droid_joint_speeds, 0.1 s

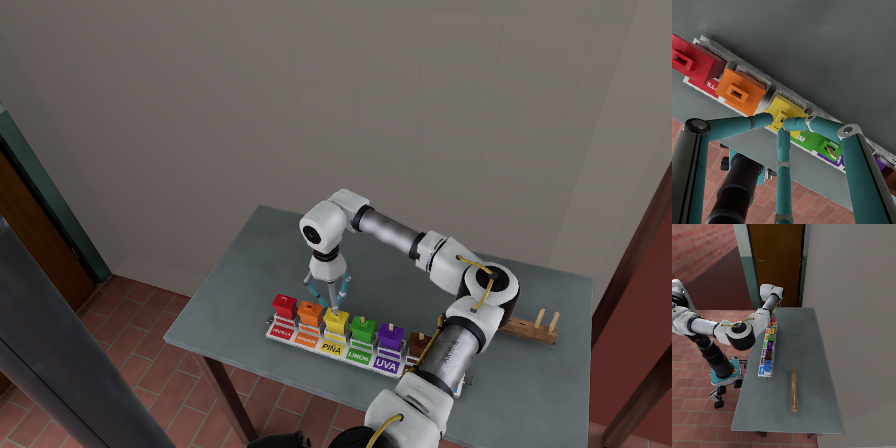R joints 87 45 -84 94 -93 93 -18, 531 -163 138, 0 1 -100, -39 -92 -1, 9, tips 0 -21 200, 5 2 199, -4 2 199. Torso joints 384. Base. Camera -189 -214 1131, 71 2 -70, -6 -99 -8

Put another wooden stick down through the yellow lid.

[-0.02, -0.01, -0.01, -0.01, -0.02, -0.02, 0.00, 0.93, 0.000, 0.000, 0.000, 0.000, 0.000, 0.000, 0.000, 0.000, 0.000, 0.000, 0.000, 0.000, 0.00]
